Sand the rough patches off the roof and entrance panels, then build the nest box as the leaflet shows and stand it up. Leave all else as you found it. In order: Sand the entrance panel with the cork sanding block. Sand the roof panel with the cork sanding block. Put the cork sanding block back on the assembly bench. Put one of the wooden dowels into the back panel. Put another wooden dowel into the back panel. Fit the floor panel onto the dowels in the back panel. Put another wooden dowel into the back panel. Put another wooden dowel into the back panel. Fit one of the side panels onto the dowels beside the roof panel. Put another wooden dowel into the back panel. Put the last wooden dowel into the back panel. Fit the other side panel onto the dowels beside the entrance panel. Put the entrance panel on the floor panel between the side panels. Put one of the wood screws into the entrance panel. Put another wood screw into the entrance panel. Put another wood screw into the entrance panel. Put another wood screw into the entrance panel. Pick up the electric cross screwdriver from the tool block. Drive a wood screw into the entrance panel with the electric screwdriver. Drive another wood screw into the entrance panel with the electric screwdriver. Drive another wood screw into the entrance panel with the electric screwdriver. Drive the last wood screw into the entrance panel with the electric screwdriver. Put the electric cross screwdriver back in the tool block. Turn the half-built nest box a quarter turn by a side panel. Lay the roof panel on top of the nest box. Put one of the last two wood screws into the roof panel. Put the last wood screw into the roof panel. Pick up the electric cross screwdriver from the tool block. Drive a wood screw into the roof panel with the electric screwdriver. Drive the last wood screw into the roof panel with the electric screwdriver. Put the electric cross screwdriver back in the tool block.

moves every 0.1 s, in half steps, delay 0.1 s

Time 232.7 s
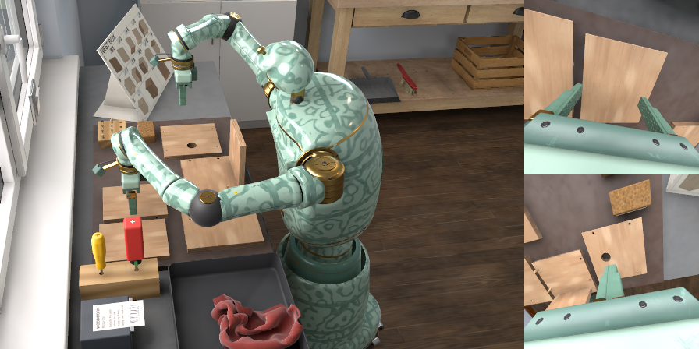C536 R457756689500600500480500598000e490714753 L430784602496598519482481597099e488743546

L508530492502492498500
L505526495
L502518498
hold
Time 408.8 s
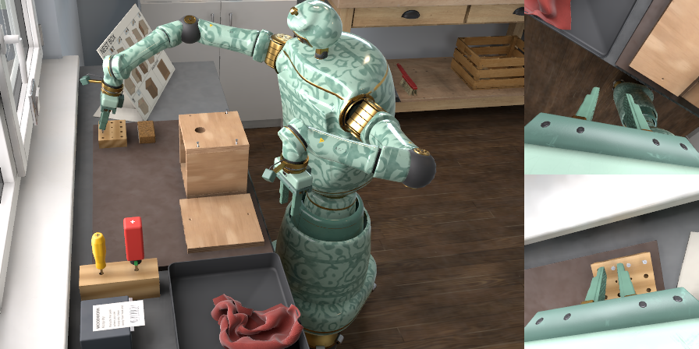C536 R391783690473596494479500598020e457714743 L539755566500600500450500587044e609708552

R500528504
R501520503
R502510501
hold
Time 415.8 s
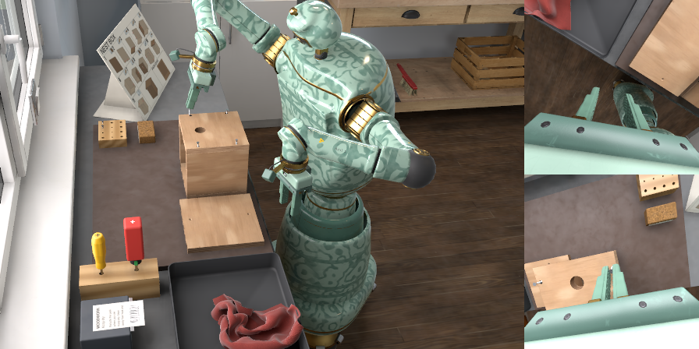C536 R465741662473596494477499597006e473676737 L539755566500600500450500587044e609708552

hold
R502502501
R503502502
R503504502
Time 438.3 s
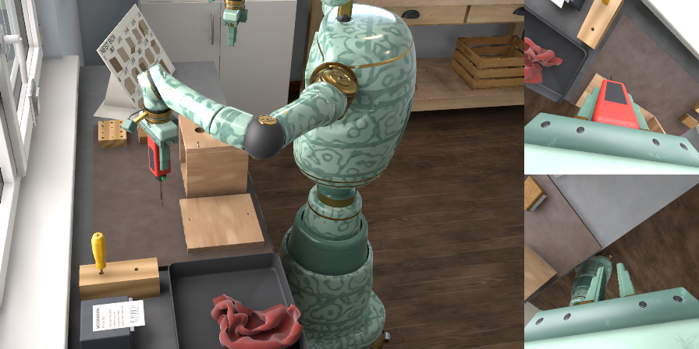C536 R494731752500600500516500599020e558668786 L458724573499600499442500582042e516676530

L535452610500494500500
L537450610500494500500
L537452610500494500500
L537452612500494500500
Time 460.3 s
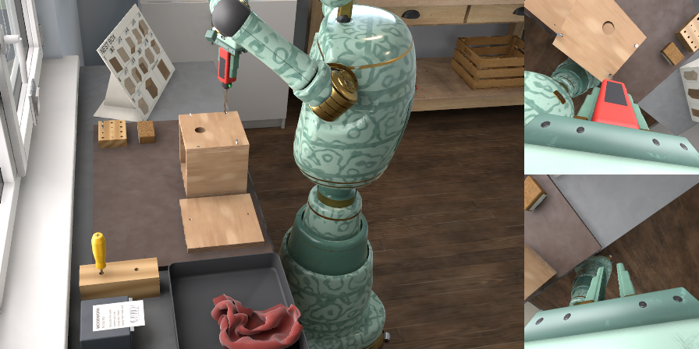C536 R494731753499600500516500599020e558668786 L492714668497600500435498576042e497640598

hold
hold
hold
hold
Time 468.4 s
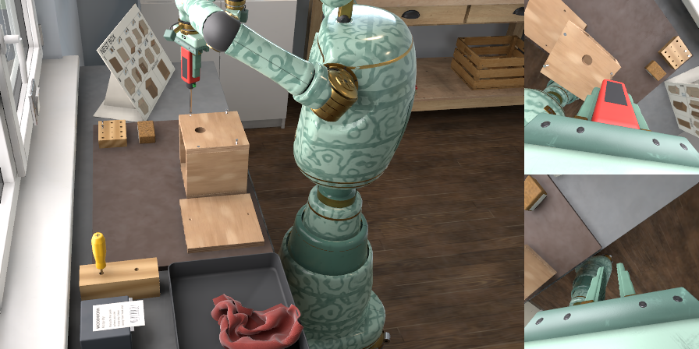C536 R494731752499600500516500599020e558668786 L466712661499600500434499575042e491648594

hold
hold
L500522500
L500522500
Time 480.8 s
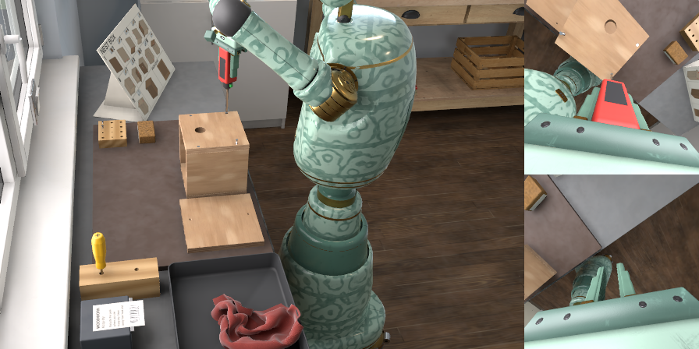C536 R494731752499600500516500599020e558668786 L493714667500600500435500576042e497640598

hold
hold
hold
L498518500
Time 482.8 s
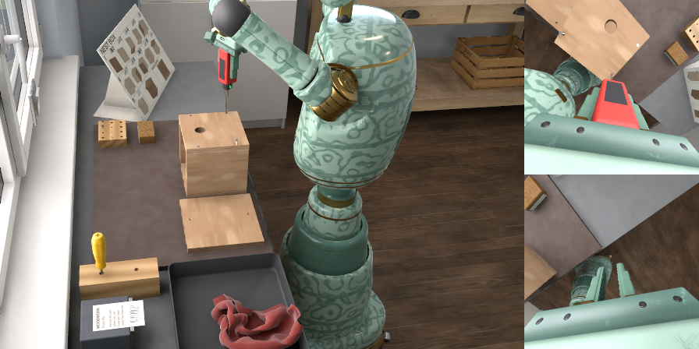C536 R494731752499600500516500599020e558668786 L492715667500600500434500575042e497640598

L500520500
hold
hold
hold
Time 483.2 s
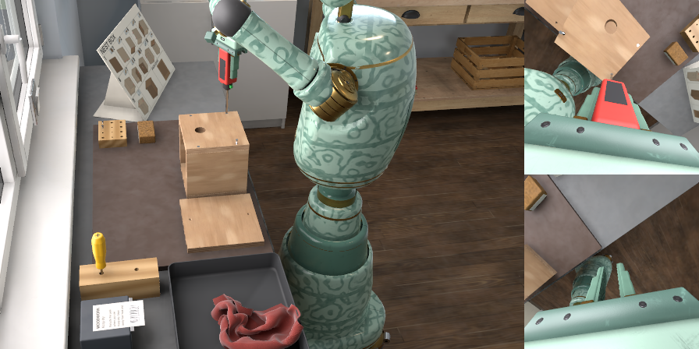C536 R494731752499600500516500599020e558668786 L493715667500600500434500575042e497640598

hold
hold
hold
hold
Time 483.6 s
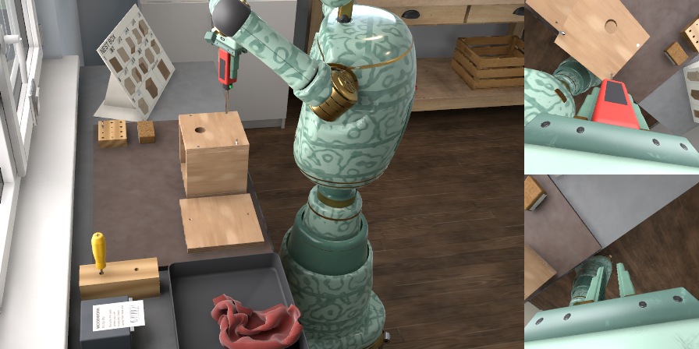C536 R494731752499600500516500599020e558668786 L493715668500600500434500575042e497640598

hold
L500510500
L500498500
L500486500
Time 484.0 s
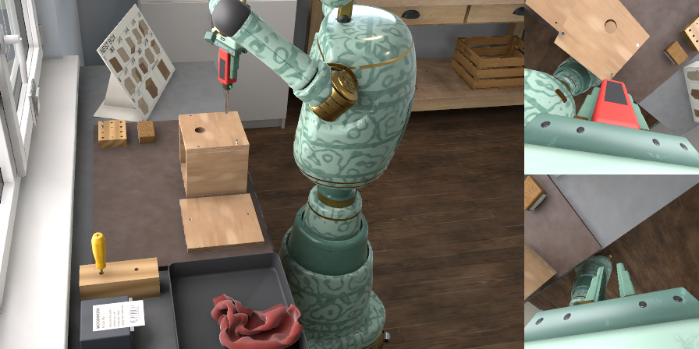C536 R494731752499600500516500599020e558668786 L493715668500600500435500576042e497640598

L501474496
L506456473
L514446443
L520462414
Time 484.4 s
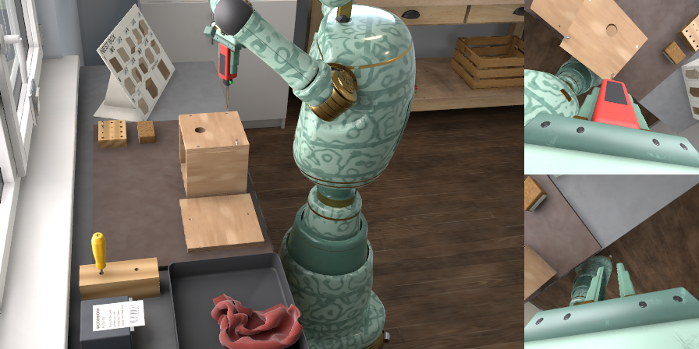C536 R494731753499600500516500599020e558668786 L493707662499600500436499577042e499637591

L525482395
L526494387
L527496385
L526500389
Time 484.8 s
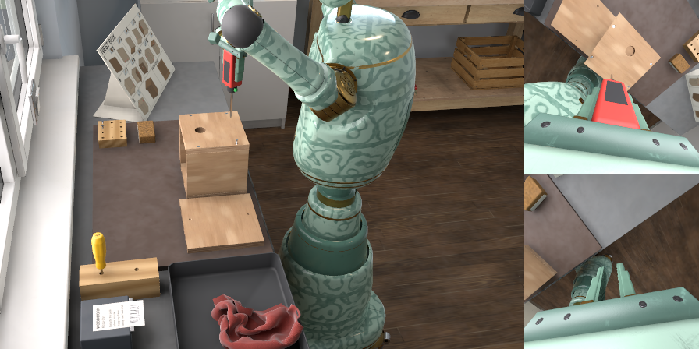C536 R493731753499600500516500599020e558668786 L498705639499600501436499577042e506636568

L523504399
L515504437
L507502477
hold
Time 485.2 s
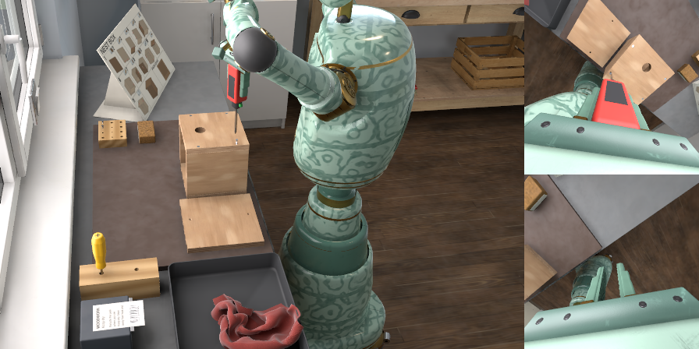C536 R494731752499600500516500599020e558668786 L501706625500600501436499577042e511640555

hold
L507512503
L509524505498500502500
L507526505
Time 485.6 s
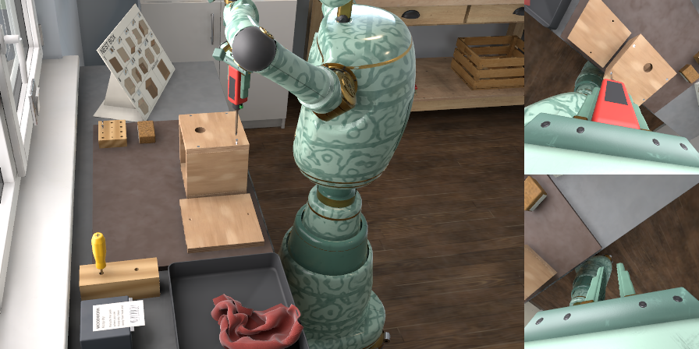C536 R494731752499600500516500599020e558668786 L502709626499600500436500577042e510640556

L503520504
L502516502
L502518498
L500520498
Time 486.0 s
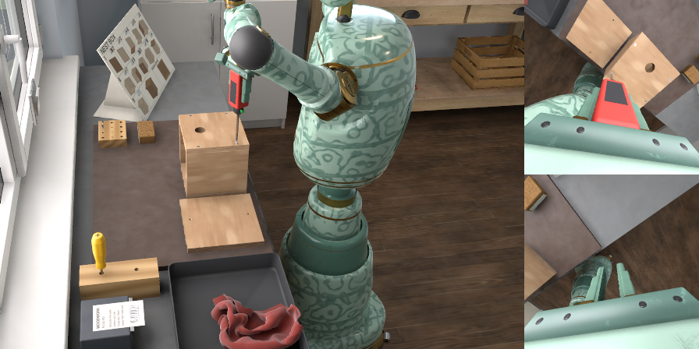C536 R494731752499600500516500599020e558668786 L502711627499600499436500576042e508640557

L500520498
hold
L500522498
L499522496502500498500
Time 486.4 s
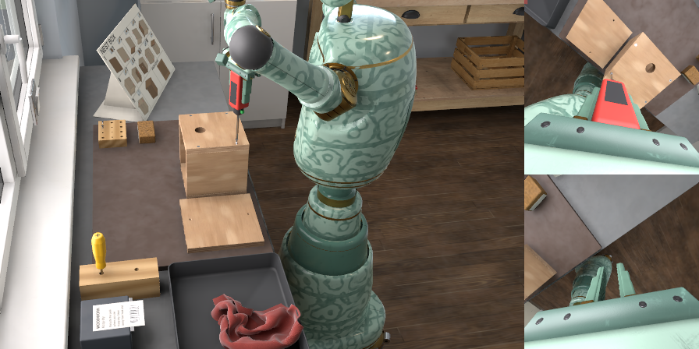C536 R494731753499600500516500599020e558668786 L503711627499600499435500576042e508640557

hold
L498522498
L500522498
L500522498
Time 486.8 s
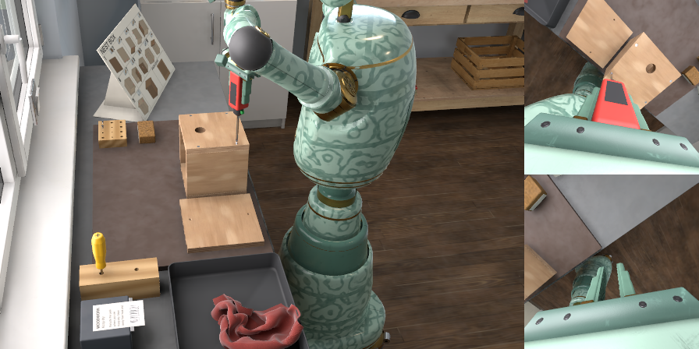C536 R494731753499600500516500599020e558668786 L502712627499600499435501576042e508640557

hold
hold
hold
hold
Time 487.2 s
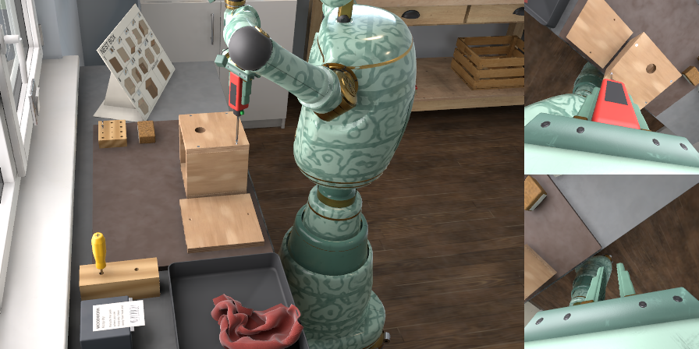C536 R494731753499600500516500599020e558668786 L502712627499600499435501576042e508640557

hold
L500518498
L500518498
L500520498
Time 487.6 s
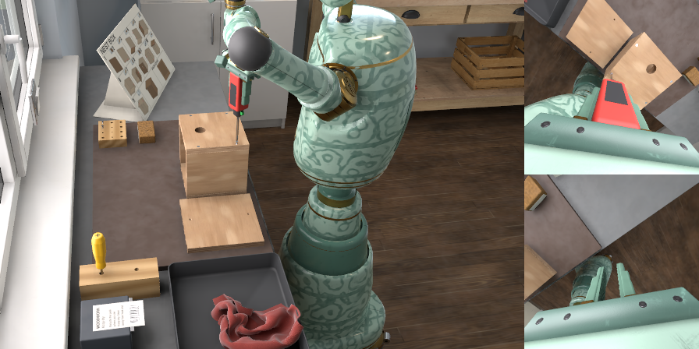C536 R494731753499600500516500599020e558668786 L502712627499600499435501576042e508641557

L500520498
L500522498
hold
hold
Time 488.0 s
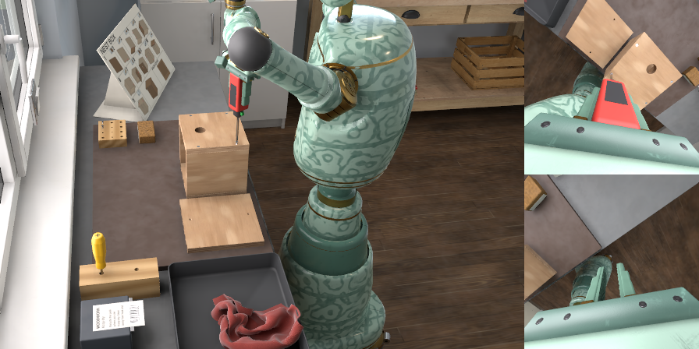C536 R494731753499600500516500599020e558668786 L502713627499600499434500576042e508641557

hold
L500520498e488518498
L500520498
hold
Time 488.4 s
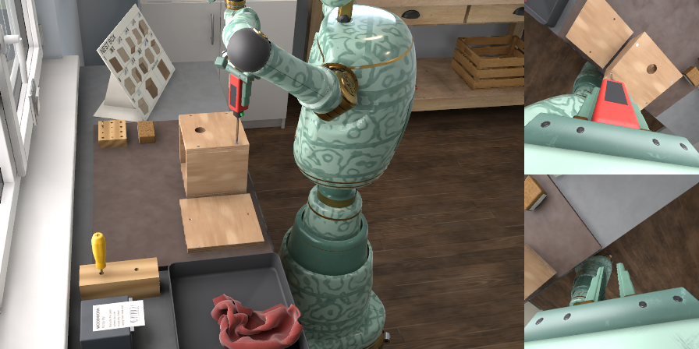C536 R494731753499600500516500599020e558668786 L502713627499600499434500575042e507642557

L500520498
L500520498
hold
hold
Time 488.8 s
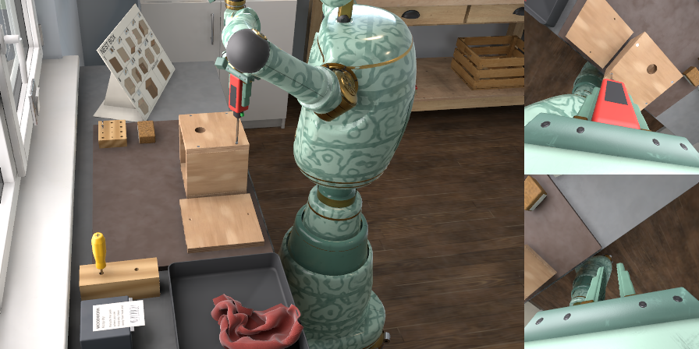C536 R494731753499600500516500599020e558668786 L502714627499600499434500575042e507642557

L498520498
hold
hold
L500518498
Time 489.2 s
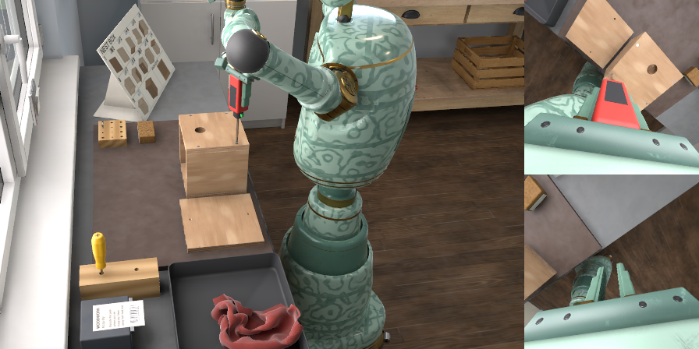C536 R494731753499600500516500599020e558668786 L502714627500600499434501575042e507642557

L500518498
hold
L500518498
hold
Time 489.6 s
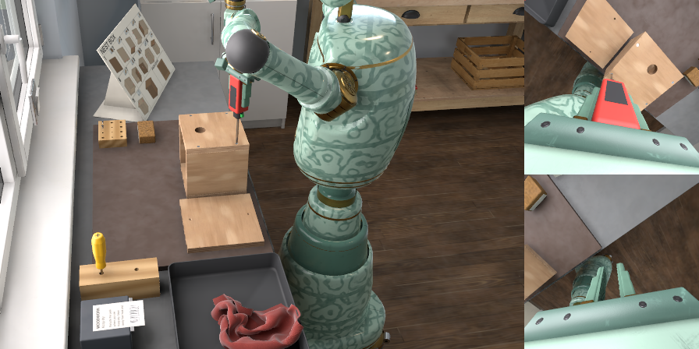C536 R494731753499600500516500599020e558668786 L502714627500600499434500575042e506642557

hold
hold
hold
L500516498
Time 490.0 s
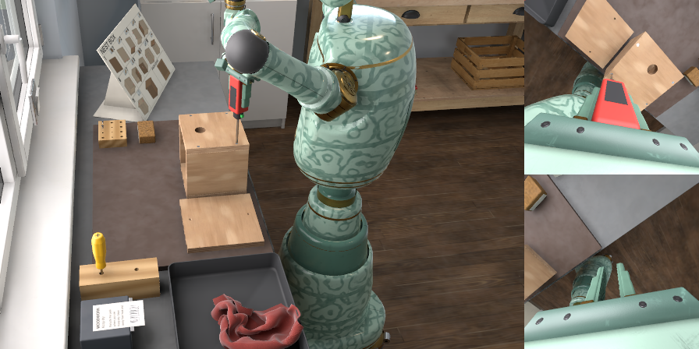C536 R494731753499600500516500599020e558668786 L502715627500600499434500575042e506642557

hold
hold
L498516498
hold
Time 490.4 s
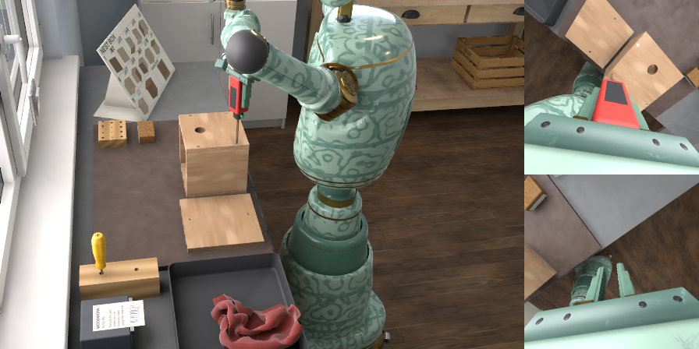C536 R494731753499600500516500599020e558668786 L502715627500600499434500575042e506642557

hold
L500516498
hold
L500518498
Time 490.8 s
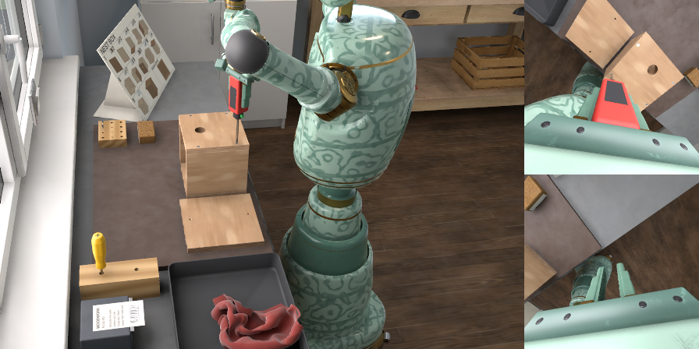C536 R494731753499600500516500599020e558668786 L502715627500600499434501575042e506642557

hold
hold
hold
hold
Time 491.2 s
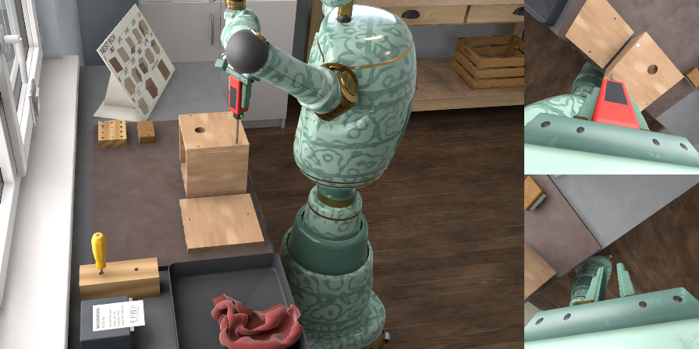C536 R494731753499600500516500599020e558668786 L502715627500600499434500575042e506642557

hold
hold
hold
hold
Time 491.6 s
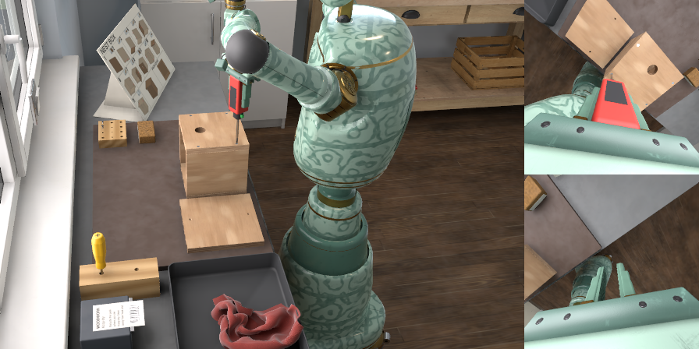C536 R494731753499600500516500599020e558668786 L502715627500600499434500575042e506642557

hold
hold
L500520498
hold
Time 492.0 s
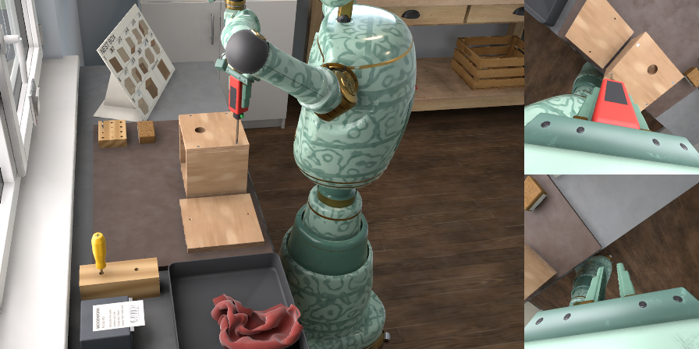C536 R494731753499600500516500599020e558668786 L502715627500600499434500575042e506642557

hold
hold
hold
hold
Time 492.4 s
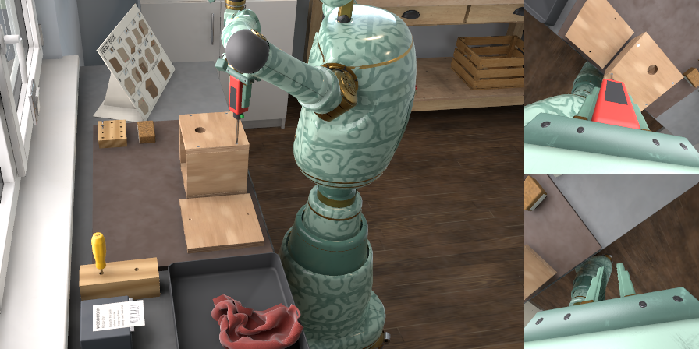C536 R494731753499600500516500599020e558668786 L502715627499600499433500575042e506642557

hold
hold
hold
L500500498
